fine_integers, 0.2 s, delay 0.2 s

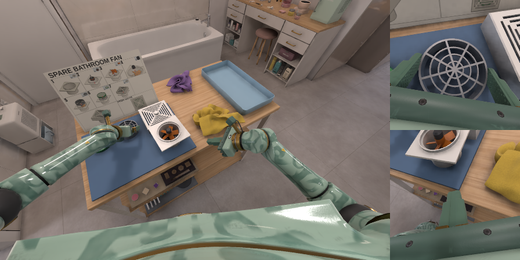R 413 -109 105, 42 66 -62, 83 -55 -2, 0. L 579 287 36, 70 -3 -71, -5 -100 -1, 105. Base. Camera 110 -8 636, 57 -7 -82, -11 -99 0
41271,-10851,10466,-22079,-11665,-10512,0,57851,28719,3557,28965,-695,11862,10451,0,0,0

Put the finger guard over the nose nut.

41265,-10862,10484,-22079,-11666,-10513,0,57306,26917,8180,28991,-570,11882,9452,-1,4,2
